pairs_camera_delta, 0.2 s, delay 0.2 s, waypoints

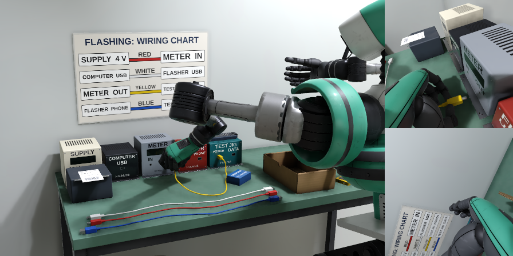R 305 -198 1391, -95 -17 24, 22 16 96, 96, tips 15 -12 123, 21 106 124, 4 106 125, -13 107 122, -28 104 102. L -68 137 1456, -19 80 57, 91 -7 40, 1, tips 18 -35 107, 19 -57 109, 7 -45 62, -10 -43 56, -22 -42 51. Base. Camera 527, 0 -97 -25

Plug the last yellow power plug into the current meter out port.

R: position x=+0 y=+0 z=+0 rotation rx=+0.0 ry=+0.0 rz=+0.0 | L: position x=-4 y=+2 z=+13 rotation rx=-0.4 ry=-0.4 rz=-0.2 grip=-1 thumb thumb_x=+2 thumb_y=-16 thumb_z=-10 index index_x=+3 index_y=+16 index_z=-11 middle middle_x=+0 middle_y=+0 middle_z=-1 ring ring_x=+0 ring_y=+1 ring_z=+0 little little_x=+0 little_y=+0 little_z=+0 | base forward=+0 left=+0 turn_left=+0.0
